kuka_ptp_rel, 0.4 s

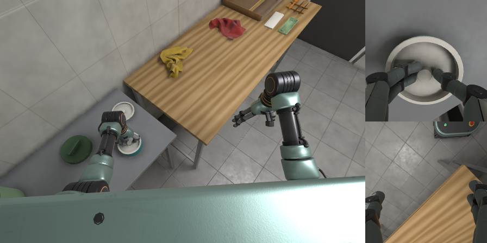R joints 6 16 106 17 -111 -85, 437 -311 1013, 0 0 -100, 0 100 0, 126, tips 0 -75 146, 12 74 147, -12 74 147. L joints 11 1 64 1 -75 90, 459 244 809, 0 0 -100, 0 -100 0, 21, tips 0 19 144, 12 -14 144, -12 -23 146. Torso joints 916. Base. Camera 117 -4 1658, 46 -3 -89, -6 -100 0

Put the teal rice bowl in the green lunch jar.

L: PTP_REL {A1 -0.60, A2 0.04, A3 0.90, A4 0.05, A5 -0.30, A6 -0.01}
L: GRIP(26.2)
L: SET_thumb({thumb_x 0.0, thumb_y 2.4, thumb_z 0.5})
L: SET_index({index_x 0.0, index_y -6.4, index_z 1.9})
L: SET_middle({middle_x 0.0, middle_y 1.7, middle_z -0.2})
